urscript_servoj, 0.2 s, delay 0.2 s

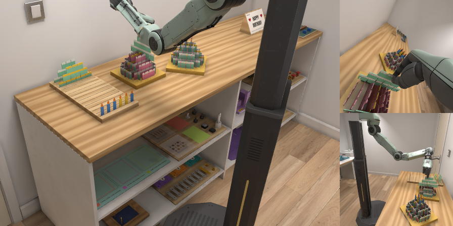R joints 30 42 67 -46 -105 79, 570 -455 218, -5 -11 -99, -54 -84 12, 0, tips 19 48 148, 22 64 150, 8 54 76, -14 51 68. Torso joints 737. Base. Camera -168 1098 914, 29 -78 -56, -93 -37 4
servoj([0.5213, 0.7332, 1.1730, -0.7968, -1.8300, 1.3803])
rq_move(255)
set_thumb([0.019, 0.048, 0.148])
set_index([0.022, 0.064, 0.150])
set_middle([0.008, 0.054, 0.076])
set_ring([-0.014, 0.051, 0.068])
set_torso([0.737])
set_base([0.000, 0.000, 0.0000])

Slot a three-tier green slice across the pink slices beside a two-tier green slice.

servoj([0.5215, 0.7130, 1.0974, -0.7810, -1.7599, 1.4510])
rq_move(254)
set_thumb([0.022, 0.062, 0.143])
set_index([0.025, 0.049, 0.144])
set_ring([-0.013, 0.051, 0.068])
set_base([0.000, 0.000, 0.0001])
